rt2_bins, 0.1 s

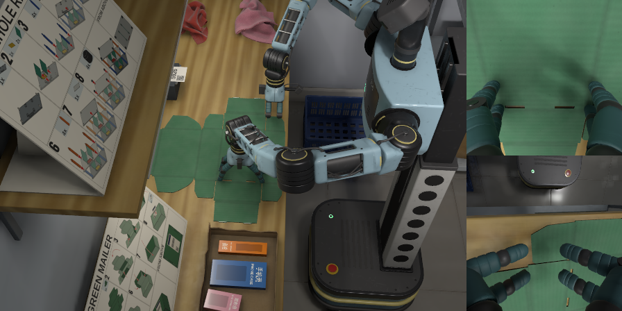R 391 -150 824, 0 18 -98, -1 98 18, 34, tips 19 -25 109, 19 25 109, -19 25 109, -19 -25 109. L 485 101 814, 0 0 -100, -100 0 0, 112, tips 18 67 131, 19 -66 130, -19 -67 131, -19 67 131. Base. Camera 372 1148 2235, 8 -62 -78, -100 -9 -3

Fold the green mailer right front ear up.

0 128 128 128 128 128 128 179 128 128 128 128 128 128 128 128 128 128 128 128 128 128 128 128 128 128 22 128 127 127 128 128 128 128 128 128 128 128 128 128 128 128
